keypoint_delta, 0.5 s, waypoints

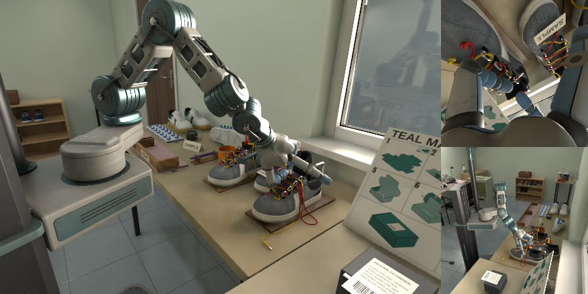R 214 337 686, 57 75 34, 55 -66 52, 14, tips 0 -17 127, 124 0 138, 0 17 128, -124 0 138. Base. Camera 456, 0 35 94, 100 0 0

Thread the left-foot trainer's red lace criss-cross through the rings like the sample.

R514495527444530476461540483t500500500i500500500m500500500r500500500 B500500500
